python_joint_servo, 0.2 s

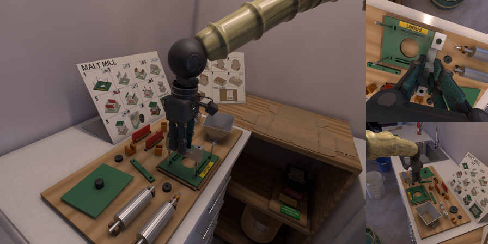R joints 135 22 42 103 -50 -61 54, 721 -80 1039, -1 -1 -100, 4 100 -1, 16. Torso joints 611. Base. Camera 519 312 1363, 40 -77 -50, -86 -50 9
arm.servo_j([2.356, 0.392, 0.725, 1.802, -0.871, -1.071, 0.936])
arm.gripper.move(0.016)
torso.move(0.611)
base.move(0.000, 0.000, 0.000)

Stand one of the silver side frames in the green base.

arm.servo_j([2.341, 0.382, 0.712, 1.806, -0.887, -1.043, 0.936])
arm.gripper.move(0.000)
